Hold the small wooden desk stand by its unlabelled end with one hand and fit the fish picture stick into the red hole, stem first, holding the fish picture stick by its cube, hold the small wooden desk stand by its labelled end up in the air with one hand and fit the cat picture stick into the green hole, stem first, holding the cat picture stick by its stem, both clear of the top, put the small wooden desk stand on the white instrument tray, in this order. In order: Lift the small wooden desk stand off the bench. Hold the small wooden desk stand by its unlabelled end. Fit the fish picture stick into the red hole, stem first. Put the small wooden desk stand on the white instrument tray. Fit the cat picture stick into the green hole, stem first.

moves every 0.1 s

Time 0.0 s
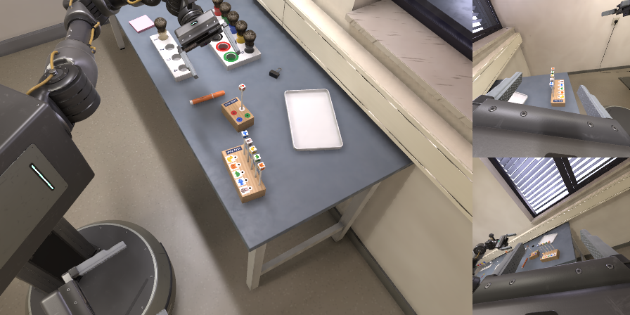C557 R462637284579507561555533424110e393654184 L486652417544529415412532465110e391652478

L500500500500500500470
L501502504501499501500
L502506511503498504500
L504515520506497507500
L506525529509495510500
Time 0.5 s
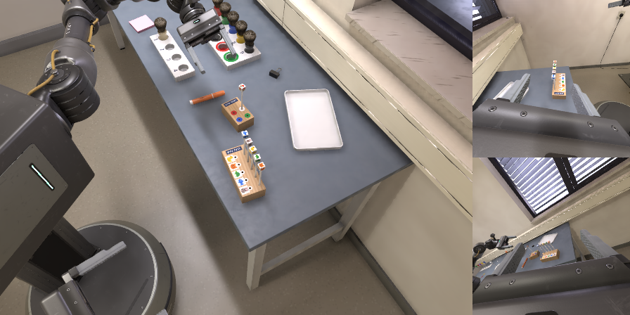C557 R462637284579507561555533424110e393654184 L487656423545538419411528464080e391648479

L508534533510494513500
L507539534511493514500
L506542531512493514500e513479500
L505543527512493514500e515483501
L503547521512493515500e518488501
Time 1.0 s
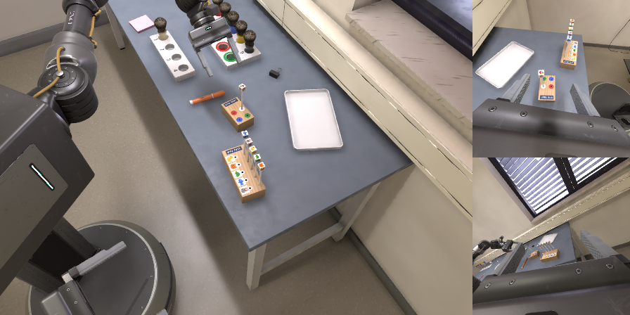C557 R462637284579507561555533424110e393654184 L491678440541564434411513457080e396636479

L501549513512493515500
L500550508512493514500
L499549505512493513500
L499541503510494511500
L498529502507496508500
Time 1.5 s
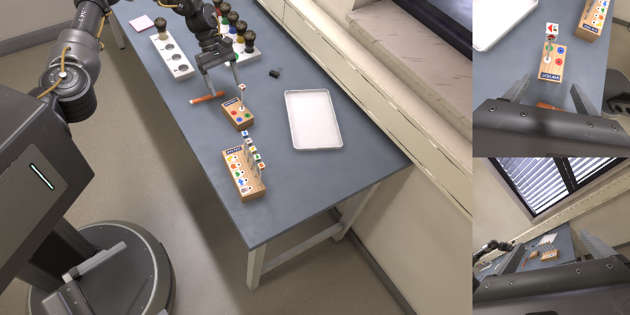C557 R462637284579507561555533424110e393654184 L490703443530583453414501448080e407633479

L499516502504497505500
L499506501
hold
hold
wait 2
L501502498
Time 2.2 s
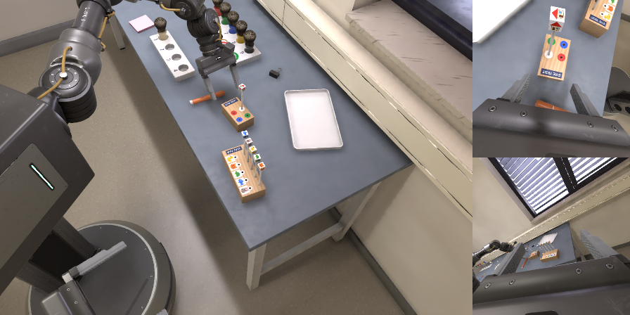C557 R462637284579507561555533424110e393654184 L490705443528585455415500447080e409633479

L503506495
L505512492e506508501
L507517491
L507517490
L506516491
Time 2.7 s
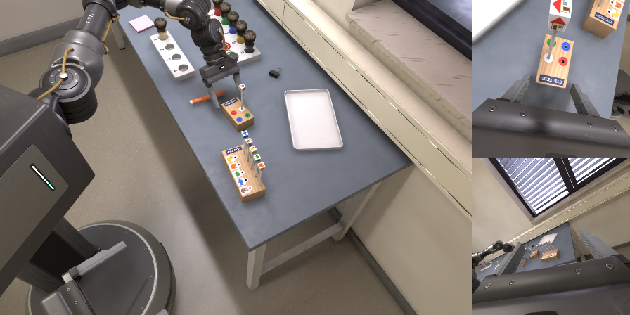C557 R462637284579507561555533424110e393654184 L493712439528585455415500447080e413636479

L504514492500500499500
L504512494
L503508496
L502505497
hold
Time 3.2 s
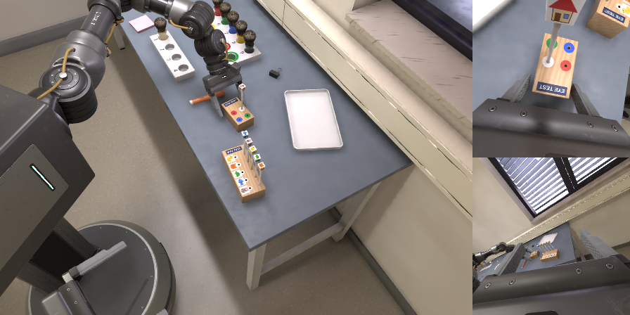C557 R462637284579507561555533424110e393654184 L495718437529585455415500447080e417637479

hold
L500500500
L500500500500500500460
L500500500500500500460
L500500500500500500460
L500500500500500500460
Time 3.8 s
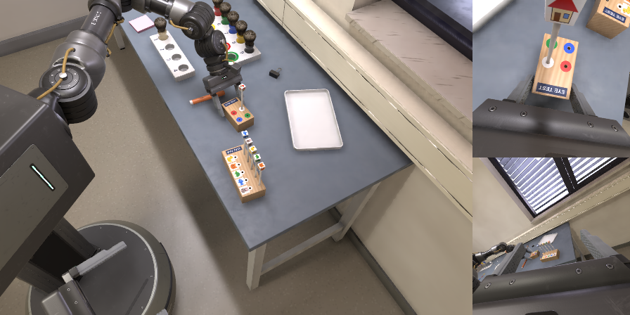C557 R462637284579507561555533424110e393654184 L495718436529585455415500447061e417638479

L500500500500500500460
L500500500500500500490
L500500500500500500490
L500500500500500500490
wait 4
R502503504498498500500 L500495500
R504507510496496500500 L499489499
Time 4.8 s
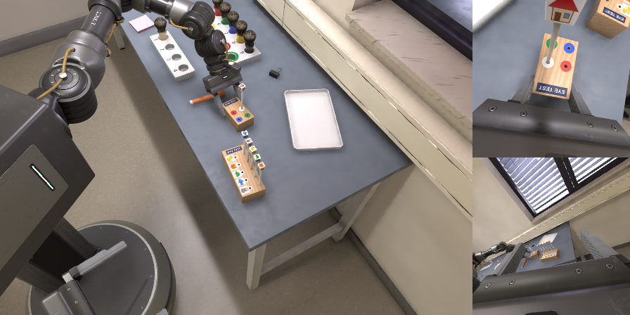C557 R462637284579507561556533424110e393655184 L495718436529585455415500447060e417637479

R508513517493492501500 L496478497500502500500
R511518523490489501468 L491468495500504500500e490495501
R512521526489487501500 L483461491500507500500e487494500
R512522528488487501500 L477458485500511500500e487491500
R513522528488487501500 L475461474499513501500e493493500
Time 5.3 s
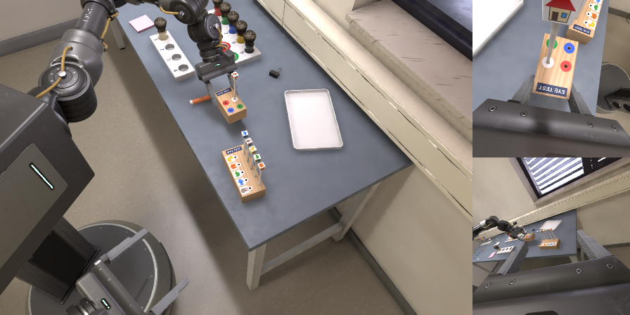C557 R468647297565521573570521432090e404657191 L488701432524585453410501456060e411634479

R513521527488487501500 L478466465499513501500
R513522527488487501500 L482472456499513500500
R513522527488487502500 L485476450499514500500
R513521527488487502500 L487479447499514500500
R513522526487487501500 L490482446499514501500
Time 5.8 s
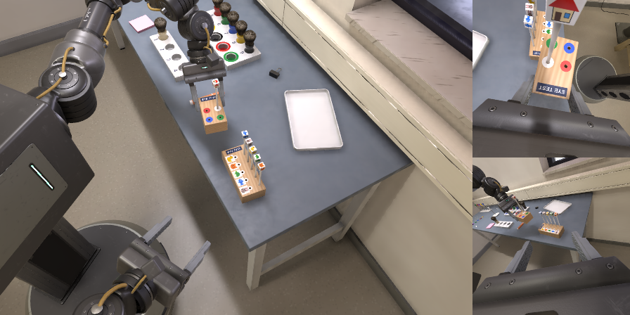C557 R474658310547537580584510446078e419654204 L480687412513585449403501476060e418633478

R512522526487487501500 L497488446500513501500
R513522526488487501500 L505493445499513500500
R513521524489488501500 L512498445499513500500
R512519522489489501500 L515501446499513500500
R509514517491491501500 L516501445499513500500
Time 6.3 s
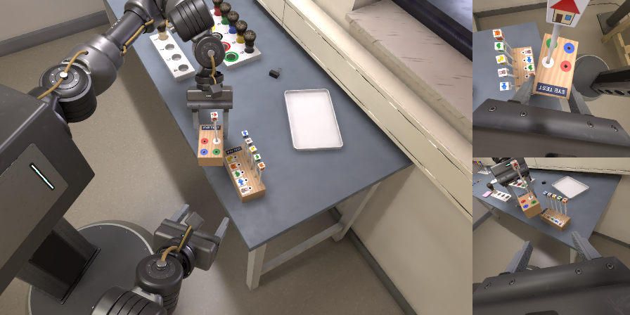C557 R482671325525557578595501469078e432646220 L482683381499585447400500503060e451639468

R505509511494494500500 L515500446500513500500e564513456
R502505505 L513497446500513500500e557504454
L511495450500512499500e545494458
L507495461499509499500e529490468
L504496475499506500500e517491480
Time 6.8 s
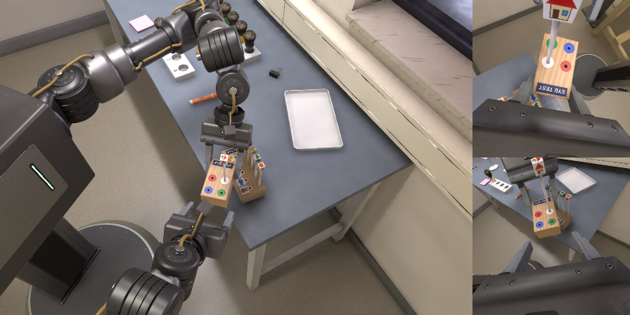C557 R484673328521561576596500474078e435643225 L489683354487585449403500524060e478640445

L502498489e507494491
L501499497
hold
hold
hold
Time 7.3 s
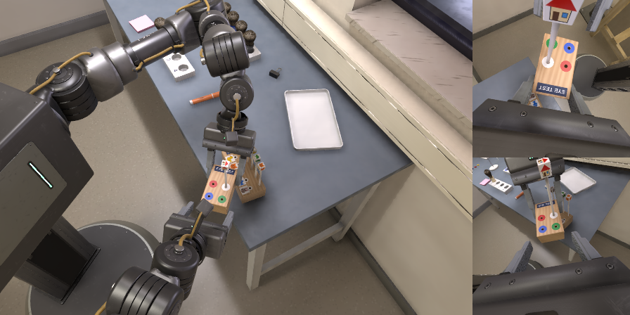C557 R483673328521562576596500474078e435643225 L490682351486585449404500527060e480638443

R500502503
R501505506500500501500
R502509510
R503511513
R503511513501501500500
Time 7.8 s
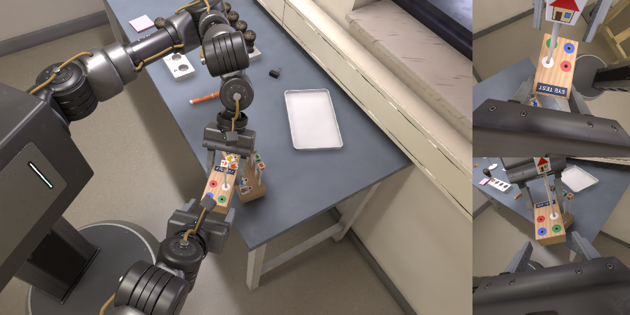C557 R484677332520562576596501474078e436645229 L490682351486585449404500527060e480638443

R503509512
R502508510
R502507509
R502506507
R501503504
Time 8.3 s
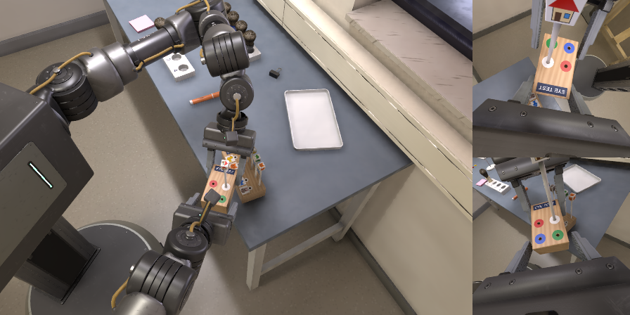C557 R486681337521561576596501473078e438648233 L490682351486585449404500527060e480638443

R500501502
hold
hold
R500500500500500500460
R500500500500500500460
R499500500500500500460
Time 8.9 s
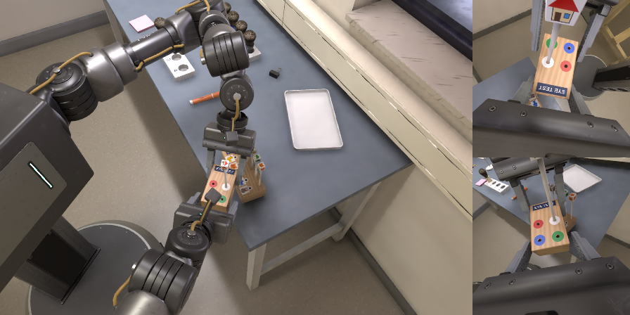C557 R486682338521561576596501473070e438648234 L490682351486585449404500527060e480638443

R499499500500500500460
R499499500500500500490
R500500500500500500490
R500500500500500500490
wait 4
L500500499500500500517
hold
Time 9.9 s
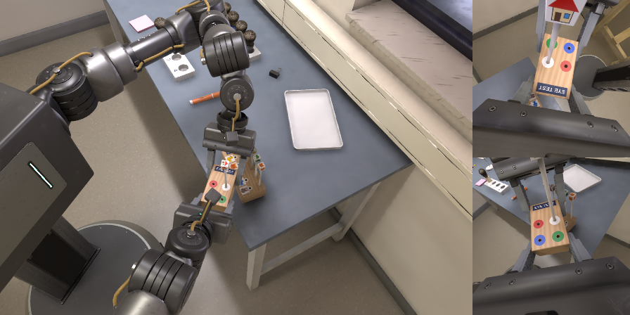C557 R486682338521561576596501473060e438648234 L490682351485585449404500527060e480638443

hold
hold
hold
hold
L499498501
L500494503
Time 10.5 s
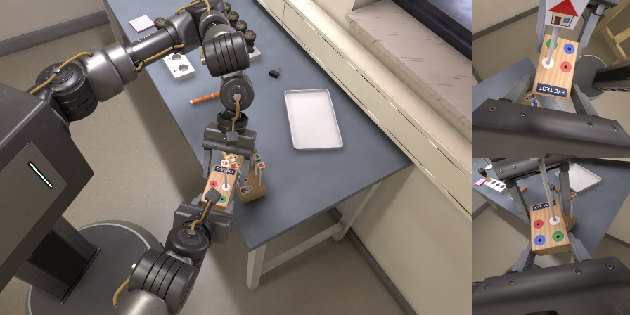C557 R486682338521561576596501473060e438648234 L490682351485585449404500527077e480638443

L501489507e495490504
L503483510e493484507
L504478514500499500460e491484511
L504474517500496500460e489486511
L506474522499492500460
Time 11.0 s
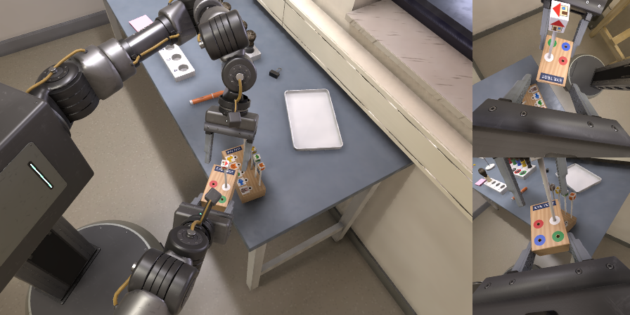C557 R486682338521561576596501473060e438648234 L491674357486585449403500525077e476632447

L507479527499488500500
L508489532498485500469
L509504535498483500500
L510515538498483500500
L510521540498482500500
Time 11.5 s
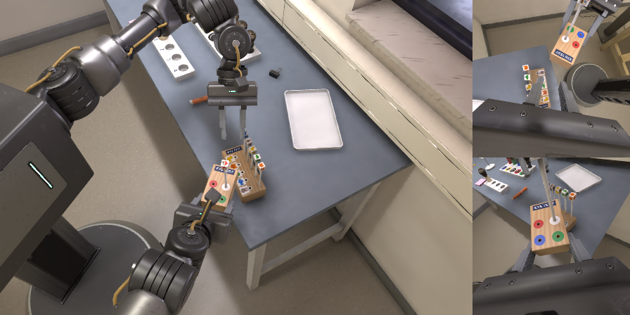C557 R486682338521561576596501473060e438648234 L496670375502583444400500497031e462634461

L510522539498483499500
L509519538499484499500
L508513533499486499500
L506507524499490500500
L504503514500494500500
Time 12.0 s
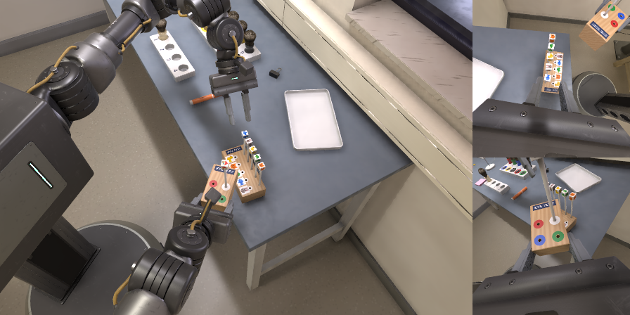C557 R486682338521561576596501473060e438648234 L501678393517581444404500471031e444639471

hold
hold
hold
L499500500
hold
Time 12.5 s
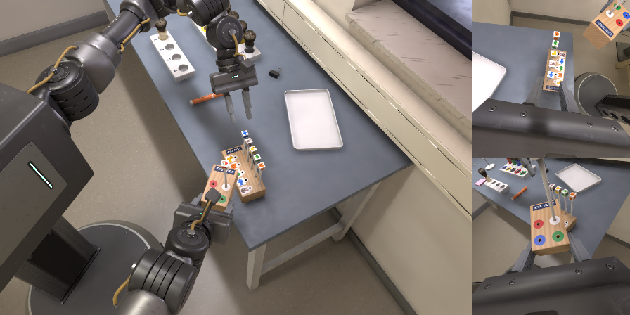C557 R486682338521561576596501473060e438648234 L501679395519581445405500469031e444639472

L500500500
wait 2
L500503498499501500500e501506499
L502507495499502500500
L503511493500503500500
L504514491500503500500
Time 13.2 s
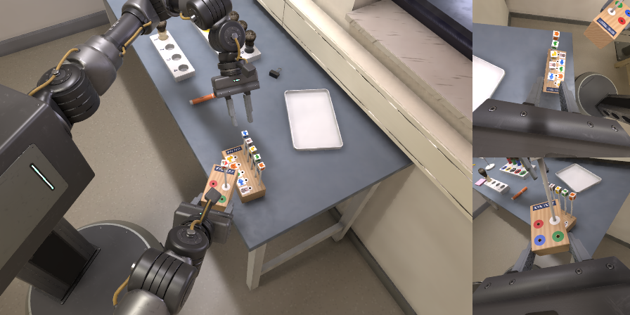C557 R486682338521561576596501473060e438649234 L502682393517581444404500471031e445640471

L503514491500502500500
L502512492
L501509493
L501508493
L501506495
